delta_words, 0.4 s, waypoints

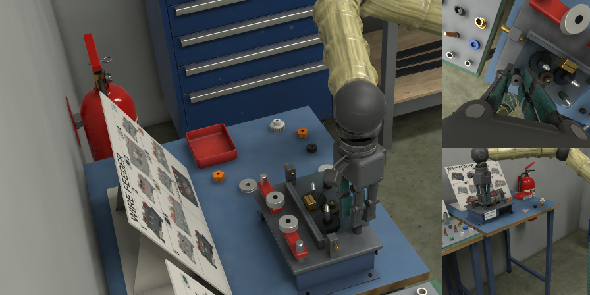R 156 878 917, 0 100 0, -46 0 89, 20. Camera 1009, -7 61 79, 99 11 0

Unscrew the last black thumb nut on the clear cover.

R away 1 ccw 49 close 20
